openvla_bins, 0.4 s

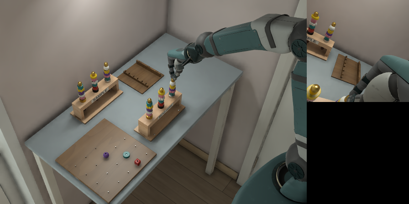R 70 -93 1317, -10 70 71, -50 -65 57, 0, tips 15 39 125, 17 51 125, 7 44 67. Base. Camera 1090, 2 -67 -74

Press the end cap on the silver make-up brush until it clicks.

128 125 125 128 128 128 26 127 115 129 126 144 130 127 127 134 128 128 128
